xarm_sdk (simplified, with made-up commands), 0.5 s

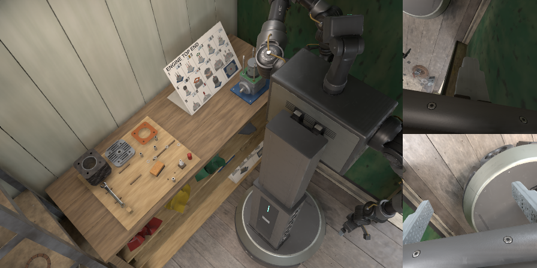R 105 -322 537, 0 0 -100, -97 26 0, 110. L 409 184 1091, 5 -19 -98, 97 25 0, 0. Base. Camera -663 -256 2332, 30 43 -85, 72 -69 -9
right.set_servo_cartesian([105.5, -322.5, 536.8, 180.0, 0.0, -105.0])
right.set_gripper_position(850)
left.set_servo_cartesian([408.7, 183.6, 1090.7, -179.7, 11.3, 104.7])
left.set_gripper_position(0)
base.move(0.0, 0.0, 0.0)

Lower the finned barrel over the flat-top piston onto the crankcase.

right.set_servo_cartesian([106.1, -322.4, 537.2, 180.0, -0.1, -105.0])
left.set_servo_cartesian([408.0, 185.9, 1090.6, -179.7, 11.3, 104.7])
left.set_gripper_position(1)
base.move(-19.9, 0.4, -1.2)
